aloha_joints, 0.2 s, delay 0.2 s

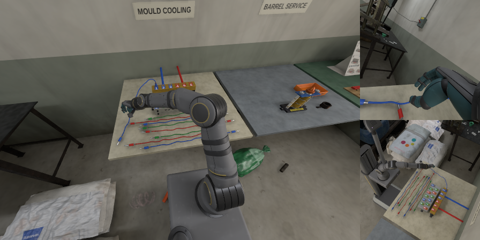R joints -3 39 40 89 8 9 -21, 518 381 155, 4 36 -93, 72 63 28, 21, tips 13 22 104, 20 56 106, 6 57 105. Torso joints 557. Base. Head -9 52. Camera 13 147 673, 62 -9 -78, -15 -99 0
[-0.045, 0.673, 0.692, 1.557, 0.131, 0.158, -0.360, 0.27, 0.013, 0.022, 0.104, 0.020, 0.056, 0.106, 0.006, 0.057, 0.105, 0.557, 0.000, 0.000, 0.000, -0.149, 0.899]

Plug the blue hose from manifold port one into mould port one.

[-0.178, 0.836, 0.690, 1.393, -0.002, 0.360, -0.506, 0.27, 0.012, 0.022, 0.105, 0.020, 0.057, 0.105, 0.006, 0.057, 0.106, 0.557, 0.000, 0.000, 0.000, -0.149, 0.899]
